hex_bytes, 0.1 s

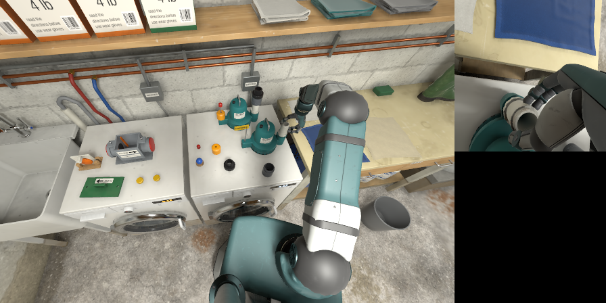R 317 732 623, -55 80 26, 73 60 -33, 44, tips 15 17 124, 21 75 125, 4 78 125. Base. Head 15 58. Camera 879, 0 85 53, 100 0 0

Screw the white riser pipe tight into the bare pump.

7F28067FD8009A6A30B358008008008008008008008008008018007FD800800
